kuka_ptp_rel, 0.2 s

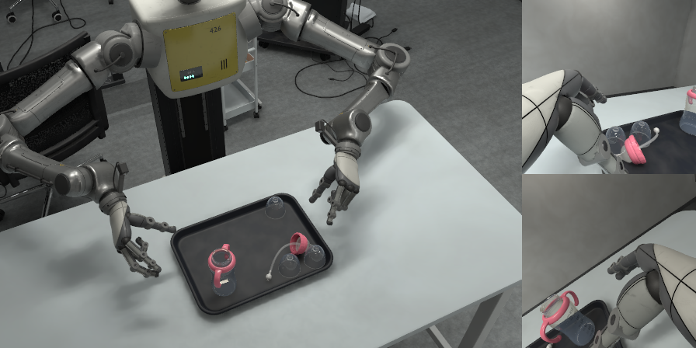R joints 23 74 -16 111 -133 36 -72, 665 -318 124, 55 71 -44, 79 -62 0, 104, tips 9 -10 133, 26 112 135, 6 113 135, -11 43 72. L joints 54 55 -59 111 28 -31 92, 712 68 114, 19 -69 -70, -94 8 -34, 73, tips 9 10 133, 17 -111 135, 6 -47 81, -11 -43 72. Torso joints 659. Camera 1475 -445 1207, -62 29 -73, 43 90 -1

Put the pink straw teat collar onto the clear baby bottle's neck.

R: PTP_REL {A1 0.25, A2 -0.95, A3 -0.33, A4 -0.21, A5 -0.84, A6 0.28, A7 -0.01}
R: SET_thumb({thumb_x 0.5, thumb_y 1.9, thumb_z 0.5})
R: SET_index({index_x 0.0, index_y -1.0, index_z 0.5})
R: SET_middle({middle_x 0.0, middle_y -1.0, middle_z 0.0})
L: GRIP(72.1)
L: SET_thumb({thumb_x 0.0, thumb_y -1.9, thumb_z 0.5})
L: SET_index({index_x -0.4, index_y 1.9, index_z 0.5})
